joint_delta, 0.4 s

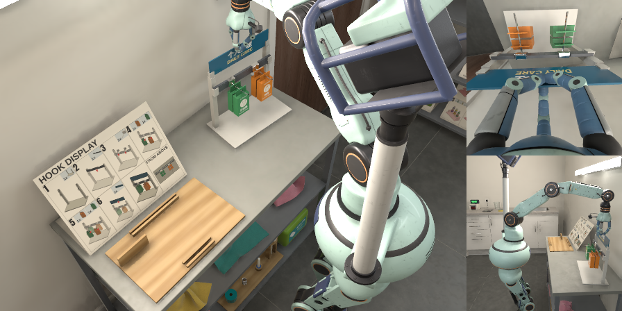R joints 34 45 53 4 79 -71, 542 -346 314, 0 3 -100, 80 60 2, 1, tips 0 -5 145, 7 4 144, -11 5 145. Torso joints 315. Base. Camera -49 792 1264, 32 -56 -77, -89 -46 -3

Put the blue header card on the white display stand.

R500501497500502500510t500491501i506504501m494504501
